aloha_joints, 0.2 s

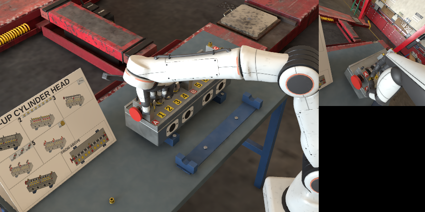R joints 12 16 91 -66 92 74, 580 -243 187, -1 0 -100, -22 -98 0, 1, tips 24 49 155, 26 79 157, 9 64 89, -15 61 79, -31 59 72. Torso joints 416. Base. Camera 478 805 1178, 5 -73 -68, -100 -7 0
[0.201, 0.285, 1.592, -1.147, 1.606, 1.297, 0.01, 0.024, 0.049, 0.155, 0.026, 0.079, 0.157, 0.009, 0.064, 0.089, -0.015, 0.061, 0.079, -0.031, 0.059, 0.072, 0.416, 0.000, 0.000, 0.000]

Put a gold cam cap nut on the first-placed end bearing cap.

[0.201, 0.287, 1.588, -1.148, 1.609, 1.293, 0.03, 0.024, 0.045, 0.155, 0.027, 0.083, 0.157, 0.009, 0.064, 0.092, -0.015, 0.060, 0.082, -0.031, 0.058, 0.074, 0.416, 0.000, 0.000, 0.000]
